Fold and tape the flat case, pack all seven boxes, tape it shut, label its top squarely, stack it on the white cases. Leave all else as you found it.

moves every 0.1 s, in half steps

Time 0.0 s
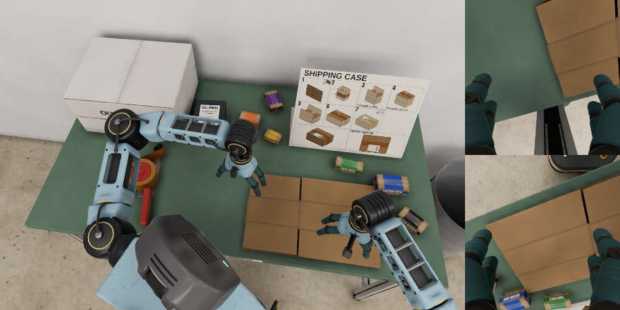C559 R574722314500600500412500547112t519434631i519566631m481566631r481434631e598678242 L502714357500600500588500453112t519566631i519434631m481434631r481566631e428671370

R498498499t500501500i500499500m500499500r500501500 L498498499t500499500i500501500m500501500r500499500
R498486499t500512500i500488500m500488500r500512500 L498488499t500495500i500505500m500505500r500495500
R498468499 L498468499
R496464498t500511500i500489500m500489500r500511500 L496464498t500495500i500505500m500505500r500495500
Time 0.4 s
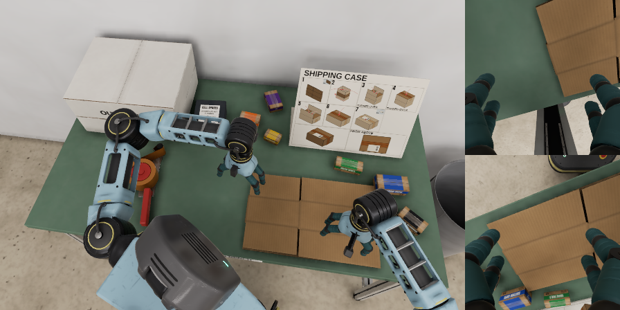C559 R574719314500600500412500547095t519445631i519556632m481556632r481444632e598678243 L502712357500600500588500453107t519561631i519438631m481438631r481562631e428670370

R496472498t500510499i500490499m500490499r500510499 L496472498t500495500i500505500m500505500r500495500
Rt500511500i500490500m500490500r500510500 Lt500495500i500505500m500505500r500495500
R498494499t500511500i500489500m500489500r500511500 Lt500495500i500504500m500504500r500495500
Rt500512500i500489500m500489500r500511500 Lt500496500i500504500m500504500r500496500
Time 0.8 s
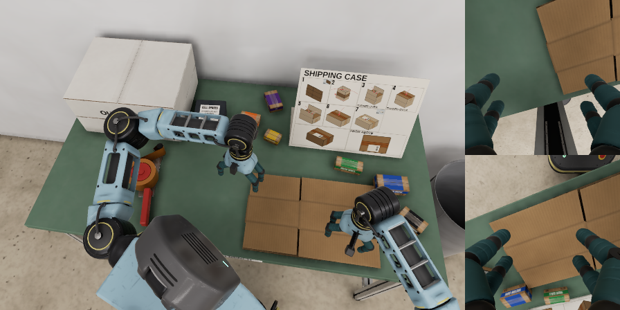C559 R574716314500600500412500547071t519457631i519545631m481545631r481455631e598677243 L502709357500600500588500453095t519555631i519444631m481444631r481556631e428669370

Rt500512500i500489500m500489500r500511500 Lt500496500i500504500m500504500r500496500
Rt500510500i500489500m500489500r500511500 Lt500496500i500504500m500504500r500496500
Rt500505500i500496500m500496500r500504500 Lt500496500i500504500m500504500r500496500
R496498498t500502500i500495500m500495500r500505500 L496500498t500495500i500504500m500504500r500496500
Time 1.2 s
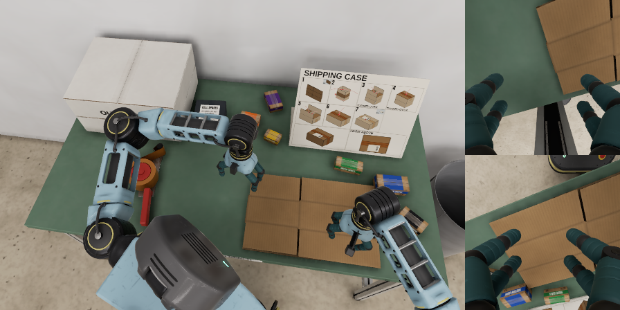C559 R574716314500600500412500547051t519468631i519535631m481535631r481465631e598677243 L502709357500600500588500453086t519551631i519448631m481448631r481552631e428669370

Rt500503499i500496499m500496499r500504499 Lt500495500i500504500m500504500r500496500
Rt500507498i500489498m500489498r500511498 Lt500495500i500504500m500504500r500496500
Rt500503499i500496499m500496499r500504499 L496498498t500495500i500504500m500504500r500496500
Rt500498500i500500501m500500501r500500501 Lt500495500i500504500m500504500r500496500
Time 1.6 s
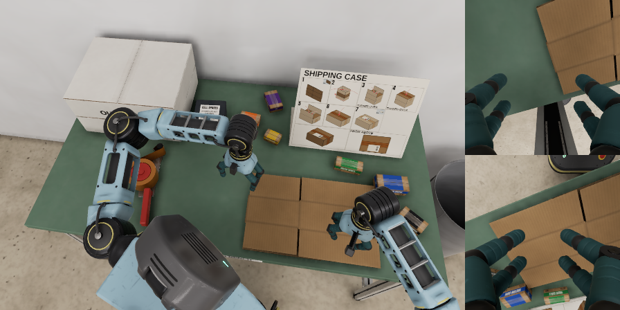C559 R574716314500600500412500547039t519473630i519528630m481528630r481472630e598677243 L502709356500600500588500453076t519544631i519452631m481452631r481548631e428669370

Rt500496501i500503501m500503501r500497501 Lt500495500i500504500m500504500r500496500
Lt500495500i500504500m500504500r500495500
Lt500495500i500504500m500504500
Ri500501500m500501500r500499500 Lt500495500i500505500m500505500r500495500
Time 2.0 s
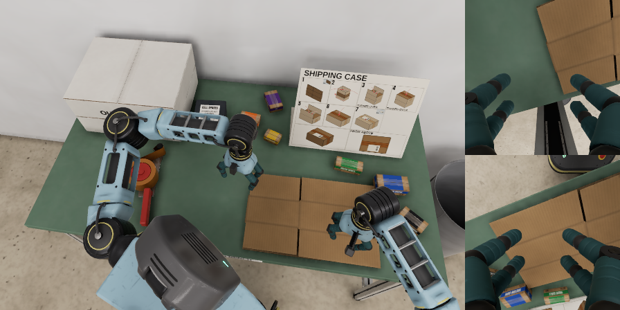C559 R574716314500600500412500547045t519469631i519531631m481531631r481469631e598677243 L502709356500600500588500453066t519539631i519456631m481456631r481543631e428669370

Lt500495500r500495500
Lt500495500i500505500m500505500r500495500
Lt500495500i500505500m500505500r500495500
Lt500495500i500505500m500505500r500495500
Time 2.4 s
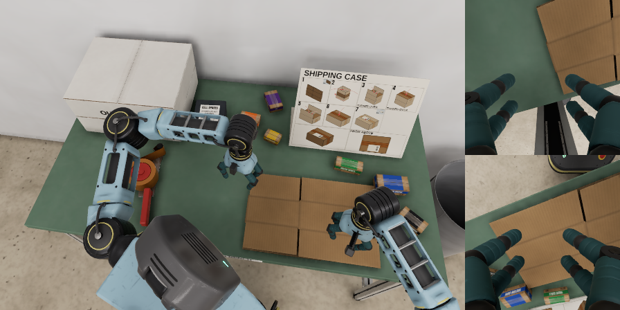C559 R574716314500600500412500547046t519469631i519531631m481531631r481469631e598677243 L502709356500600500588500453055t519533631i519462631m481462631r481538631e428669370

Lt500495500i500505500m500505500r500495500 B497494504
Lt500495500i500505500m500505500r500495500 B492484511
Lt500495500i500505500m500505500r500495500 B487474518
Lt500495500i500505500m500505500r500495500 B482465523
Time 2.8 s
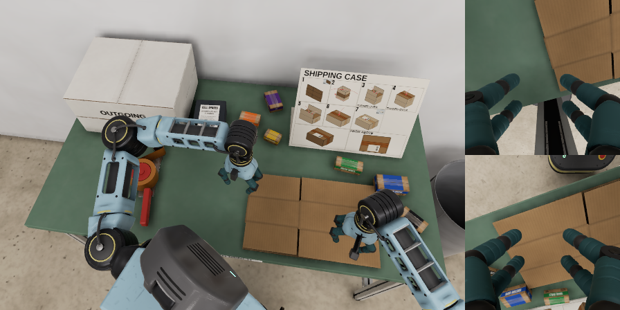C559 R577716311500600500410500544046t519469631i519531631m481531631r481469631e603677241 L503709351500600500590500456043t519527631i519467631m481467631r481532631e429669363

Lt500495500i500505500m500505500r500495500 B479457529
Lt500494500i500505500m500505500r500495500 B476450533
Lt500495500i500505500m500505500r500495500 B474445537
Lt500495500i500506500m500506500r500495500 B473443539
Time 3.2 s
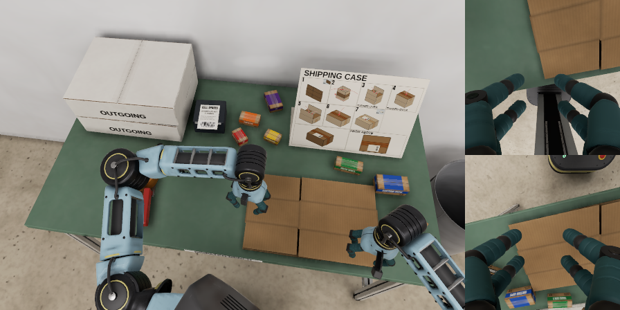C559 R586716302500600500406500534046t519469631i519531631m481531631r481469631e618677236 L509709333500600500594500466032t519520631i519472631m481472631r481527631e433669339

Lt500494500i500506500m500506500r500494500 B472442539
Lt500495500i500506500m500506500r500494500 B472442538
Lt500494500i500506500m500506500r500494500 B474445536
Lt500494500i500506500m500506500r500494500 B477451533
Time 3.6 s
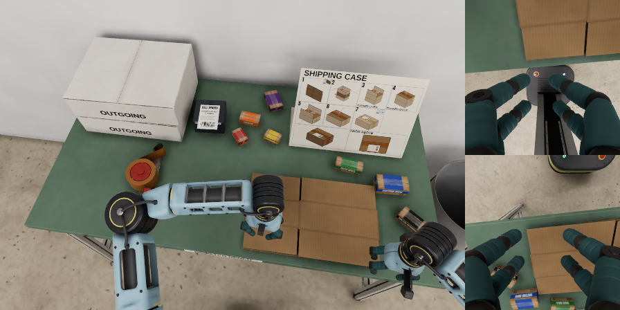C559 R598716293500600500403500523046t519469631i519531631m481531631r481469631e637677231 L517709315500600500597500477018t519514631i519479631m481479631r481520631e441669312

Lt500494500i500506500m500506500r500494500 B480458529
Lt500494500i500506500m500506500r500494500 B483465524
Lt500494500i500506500m500506500r500494500 B487474518
Lt500495500i500506500m500506500r500494500 B492484511
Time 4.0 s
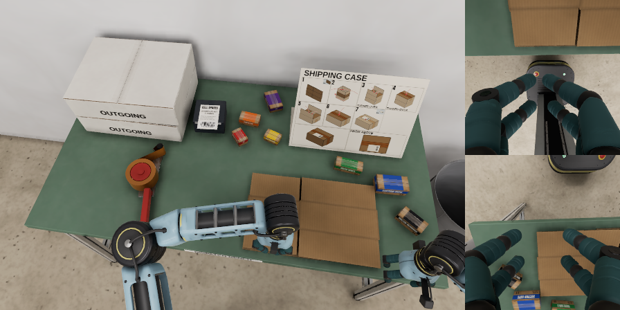C559 R604716289500600500401500516046t519469631i519531631m481531631r481469631e649677230 L523709306500600500599500484004t519506631i519486631m481486631r481514631e447669296

Li500506500m500506500r500494500
Li500506500m500506500r500494500
Li500506500m500506500r500494500
Li500506500m500506500r500495500
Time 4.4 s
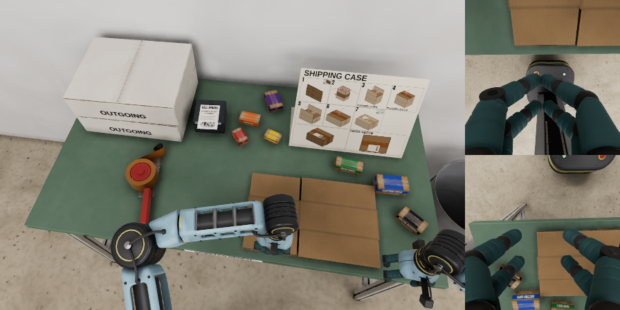C559 R604716289500600500401500516046t519469631i519531631m481531631r481469631e650677230 L522709306500600500599500484000t519505632i519491632m481492632r481507631e448669294

Lt500495498i500507497m500506497r500494497
R500498496 Li500507497m500506497r500494497
Lt500497498i500504497m500503498r500496498
Lt500497498i500506497m500504498r500496498
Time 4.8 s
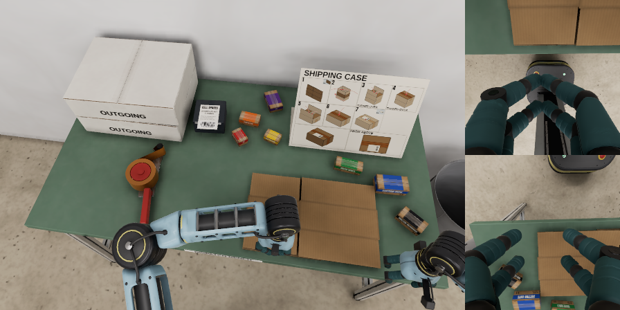C559 R604716289500600500401500516046t519469631i519531631m481531631r481469631e650677230 L522709306500600500599500484000t519504631i519492632m481493631r481506631e448669294

Lm500505498r500495498
hold
Lr500496498
Li500505498m500504498
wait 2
R498504499 L498504499
R498518499e499518502 L499518497e500518500
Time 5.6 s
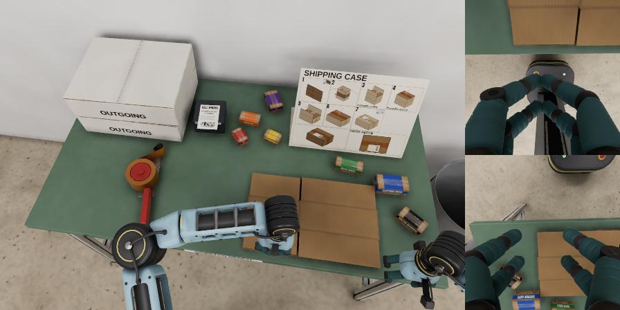C559 R604717289500600500401500516046t519469631i519531631m481531631r481469631e650677230 L522709306500600500599500484000t519504631i519492631m481493631r481506631e448669294

R499532497e499534502 L499532497t500498498e500534500
R499538497e499542502 L498538499e500542500
R499528497e499534502 L498530499t500498499e502534501
Li500504498
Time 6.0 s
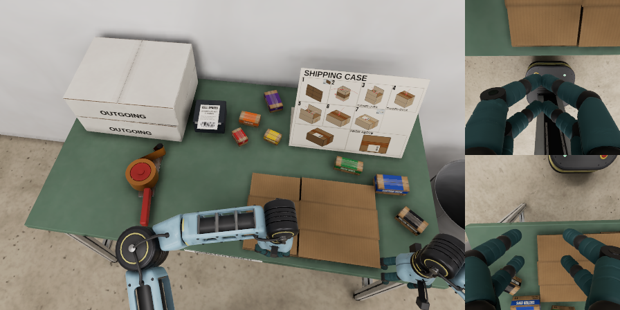C559 R604722289500600500401500516046t519469631i519531631m481531631r481469631e650682230 L523715306500600500599500484000t519505631i519492631m481493631r481506631e448674294

hold
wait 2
R498500499
Lr500497498
R498502504500496500500 L496502503501496498500
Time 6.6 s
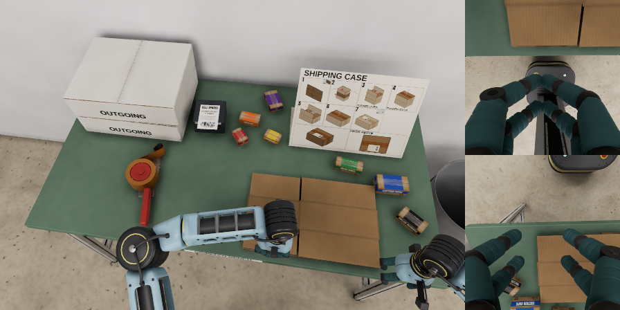C559 R604723289500600500401500516046t519469631i519531631m481531631r481469631e650683230 L522715306500600500599500484000t519505631i519492631m481493631r481506631e448675294

R505510525502474505500 L488514523499474493500m500503498
R512520549503450511500 L478530550496450486500
R518530568507432517500 L471542568494432481500
R522534579509422518500 L468548578491424479500
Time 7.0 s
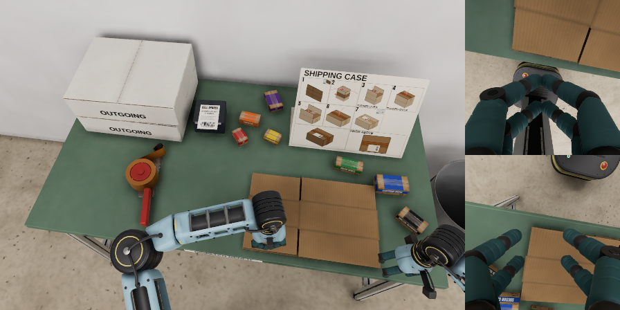C559 R606726297493600500401493489046t519469631i519531631m481531631r481469631e650684232 L520720314507600498599493511000t519505631i519492631m481493630r481506630e444678294

R522536582513420518500 L467548580489422478500t500498499
R524534583516418517500 L467548580488422480500
R524534583518420517500 L465548579485422481500
R525536581521420516500 L465548579483420480500
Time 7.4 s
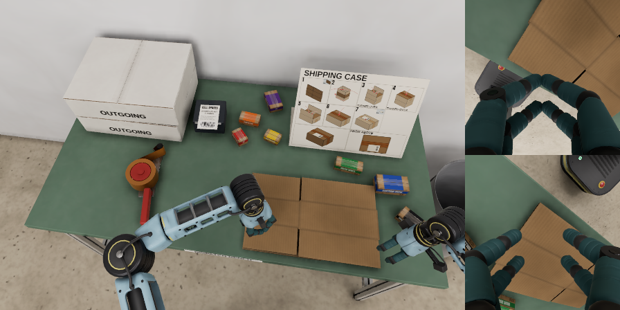C559 R610732311482598502417486446046t519469631i519531631m481531631r481469631e647687238 L515728327520598496584485553000t519505631i519492631m481493630r481506630e438684292

R525536581523420517500 L467548580479422480500
R522536582524420515500 L467550580477422479500
R524536583527422514500e469514554 L467550580475422480500i500503498
R522536582528422515500 L466550582474424482500
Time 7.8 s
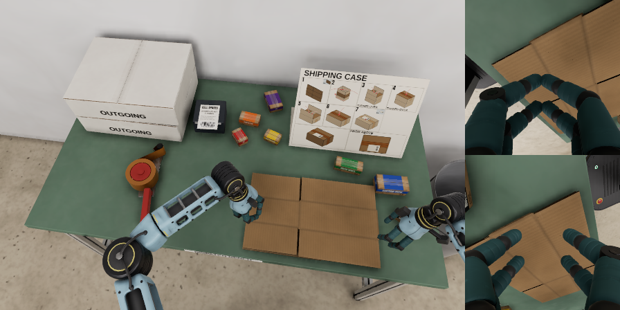C559 R614738324471596503450488414046t519469631i519531631m481531631r481469631e643690246 L510736340533594494551488585000t519505631i519492631m481493630r481506630e436689291

R523534580531426514500 L467548580471424482500
R521532572529432513500 L469546576470430484500
R514522550523452508500 L478532554477448488500
hold
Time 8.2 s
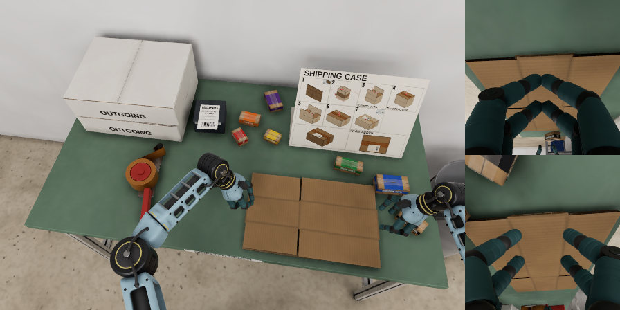C559 R617742335463593504483498401046t519469631i519531631m481531631r481469631e637693255 L506743352543590493518500598000t519505631i519492630m481493630r481506630e438694292

R503504508 L495506509
hold
hold
hold
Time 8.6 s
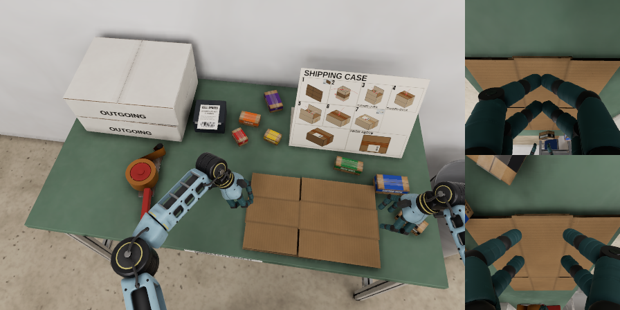C559 R617743336463593506486500401046t519469631i519531631m481531631r481469631e636693256 L506744352543590493515500599000t519505631i519492630m481493630r481506630e439694292

R500526500 L501526498
R501552498 L502552496
R501572498 L500570496e508520502
R501576498 L501574498e511526501
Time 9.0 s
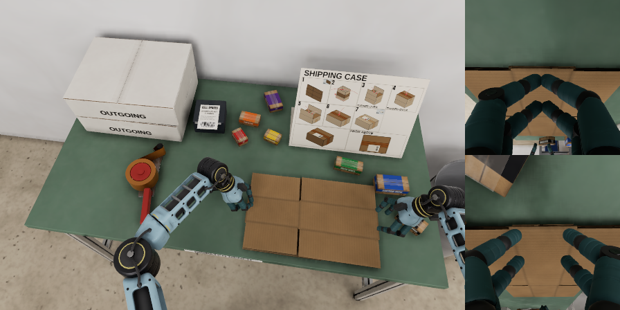C559 R617751336463593505486500401046t519469631i519531631m481531631r481469631e636696256 L506752352543590493515500599000t519505631i519492630m481493630r481506630e439697292

R499564497 L499564497e509522500
R498548499 L499550497
R494528499 L505530496
R487514500 L512516495
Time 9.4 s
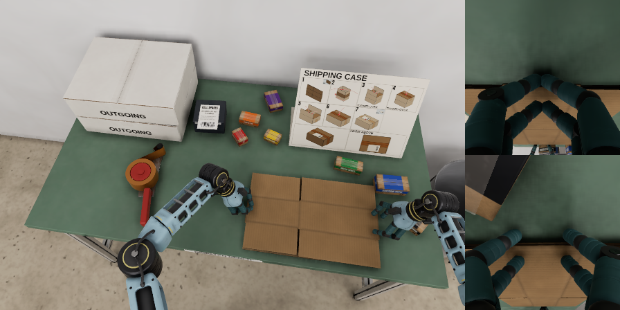C559 R617759336463593505486500401046t519469631i519531631m481531631r481469631e635699257 L506759352543590494515500599000t519505630i519492630m481493630r481506630e440700292

R479504500 L522508493t500494497i500511495m500510495r500490495
R476502503 L531508494t500484491i500525485m500524485r500476485
R478498502 L528508494t500476484i500536473m500535473r500465473
R486490501 Lt500476484i500536473m500535473r500465473
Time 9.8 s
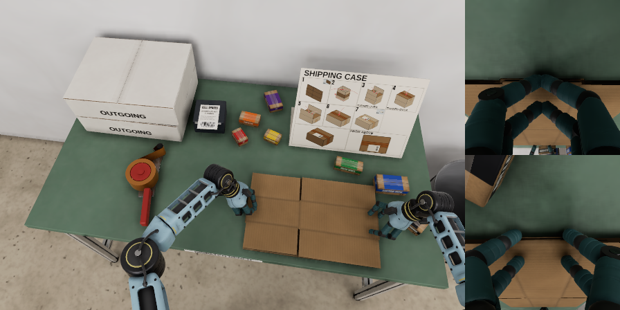C559 R614759336464593505485500401046t519469631i519531631m481531631r481469631e634699257 L509759352542590494514500599000t519503629i519494629m481495629r481504629e442700293

R486482501 L514506496m500535473
R483472502 L514506496
R481466501501500503500
R478462502 Lt500476485i500536474r500465473
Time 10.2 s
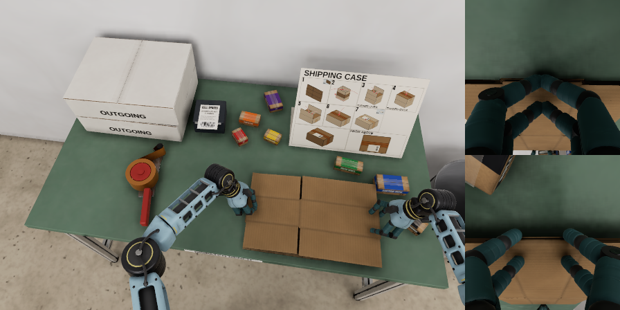C559 R614755336464593505486500401046t519469631i519531631m481531631r481469631e635698257 L509759352542591494514500599000t519503629i519494629m481495629r481504629e442699293

R476458503 L514504496500500496500
R475454505t499499501 L512502495
R473450504 L511502497t500482490i500529482m500527482r500473482
R469446504 L509502496t500497498i500510495m500509495r500492495
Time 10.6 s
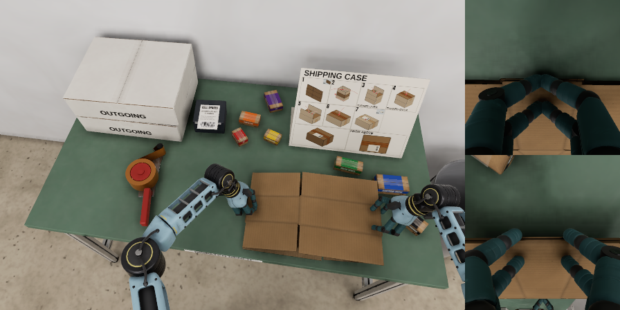C559 R612747337464593505486500401046t519469631i519531631m481531631r481469631e635695257 L509759352542591494514500599000t519503629i519494629m481495629r481504630e442699293

R464444504 L504502497t500508501i500496501m500495501r500506501
R459444505 L499502497t500511502i500492502m500491502r500510502
R454444505 L495502497t500510502i500489502m500490503r500511503
R450444505 L493504496t500509501i500487501m500487503r500513503
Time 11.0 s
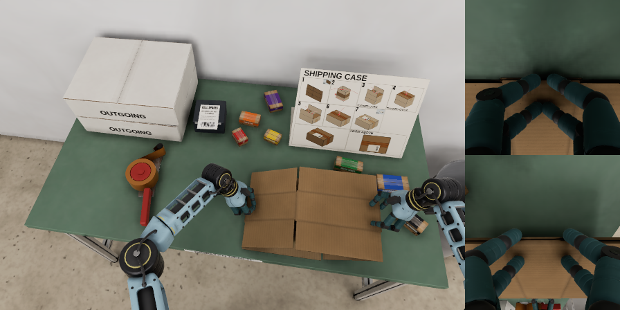C559 R608738337464593505486500401046t519469631i519531631m481531631r481469631e634692258 L508758352544590494514499599010t519514631i519488631m481493628r481507628e441700292

R444442507t499499500 L488506496t500509500i500485501m500483503r500517503
R436440509 L485510499t500505500i500492500m500480504r500519504
R424436512 L484512501498500499500t500507500i500493500m500472504r500527504
R407434514 L482514500499500497500i500497500m500471504r500528504
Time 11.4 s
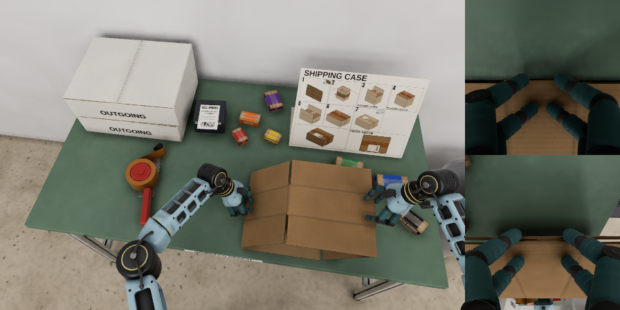C559 R600728338464593506486500401046t519469631i519531631m481531631r481469631e632688260 L505757352545589494514499599029t519522631i519476631m481485628r481515628e440699292

R391438517 L484514501497500496500t500510500i500492500m500464503r500535503
R380448518 L488514501498500495500t500505500i500496500
R373466519 L493514501497500494500t500506500i500494500m500467501r500530500
R368482519t498499500i500501501 L496512500497502494500m500472500r500523499
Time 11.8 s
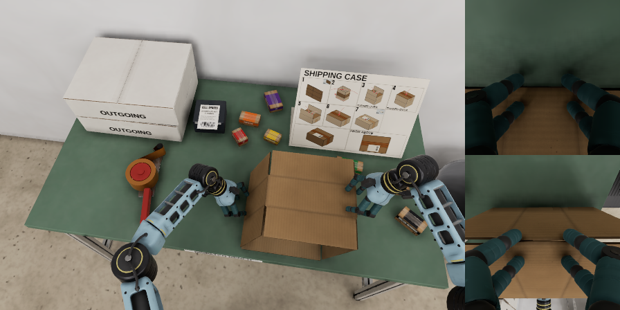C559 R582717341464593506485500401046t519469631i519531630m481531631r481469631e625684266 L501757353549587494514500599042t519529631i519471631m481467629r481542630e438700291

R365498519 L496510498499502493500m500475500r500515499
R370512519t499499500 L494506499499500493500m500481500r500507500
R395520515i500501501 L482496500m500488501r500500501
R426522511 L464484504499500497500t500493498i500511498m500510501r500489501
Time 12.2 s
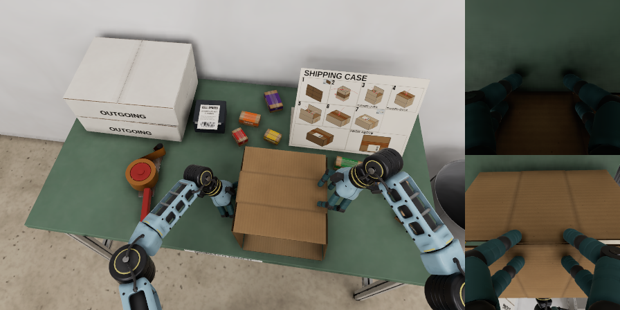C559 R563716344463593506486500401047t518469631i519532631m481531631r481469631e615682272 L499758353552585493514500599045t519531631i519469631m481448630r481549630e436701290

R454518505 L443462506t500482495i500527492m500536497r500468498
R470516502i500500501m500500501r500498501 L431436507500500500500t500473490i500539482m500553487r500453489
R479512500 L428406500501500503500t500474489i500537480m500549482r500455484
R482512500 L434380492502500505500t500511504i500484506m500497502r500502502
